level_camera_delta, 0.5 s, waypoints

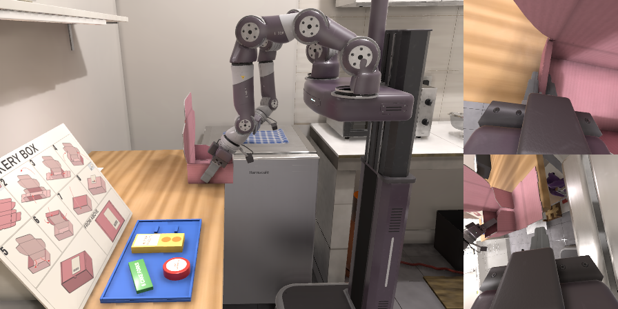R 34 443 1502, -59 61 -54, -1 66 75, 0. L -92 454 1114, -58 82 0, 0 0 100, 13. Base. Camera 1378, 0 32 95, 100 1 0

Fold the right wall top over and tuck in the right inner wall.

R472552484499504501500 L500509501500499503495 B500500500
